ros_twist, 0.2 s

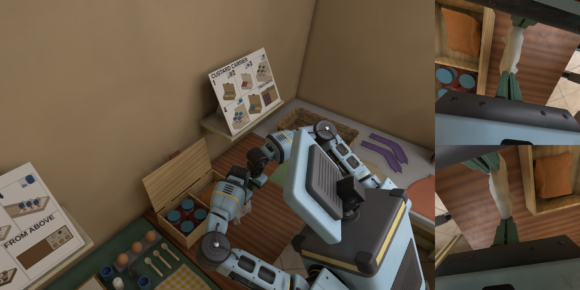R 517 -36 170, 6 0 -100, 100 0 6, 2. L 515 65 171, 8 -11 -99, -100 -1 -8, 2. Base. Camera 82 678 1141, 51 -57 -65, -74 -67 0

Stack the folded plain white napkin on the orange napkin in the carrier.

right_twist: {linear: {x: 0.007, y: -0.001, z: -0.005}, angular: {x: 0.00, y: 0.00, z: 0.00}}
right_gripper: {position: 0.005}
left_twist: {linear: {x: 0.011, y: 0.003, z: 0.000}, angular: {x: 0.00, y: 0.00, z: 0.00}}
left_gripper: {position: 0.000}
cmd_vel: {linear: {x: 0.000, y: 0.000}, angular: {z: 0.00}}
